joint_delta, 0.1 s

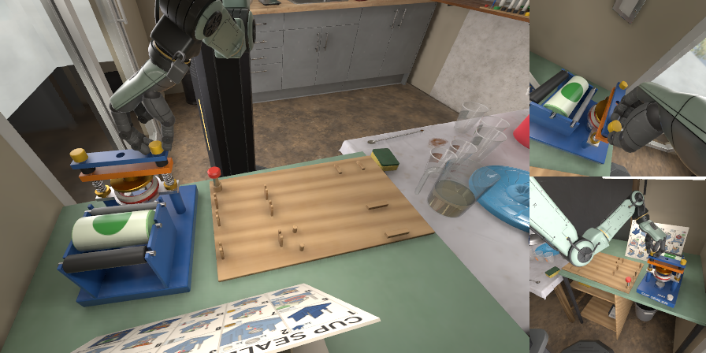R joints 43 20 95 -39 -107 71, 387 -445 1032, 0 0 -100, -62 -79 0, 20, tips 18 35 149, 30 75 150, 8 73 150, -14 52 67. Torso joints 807. Camera 851 -519 1328, -57 44 -69, 62 79 -1

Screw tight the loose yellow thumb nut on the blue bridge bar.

R514463557539570370501t501500500i501502500m500501500r500500500
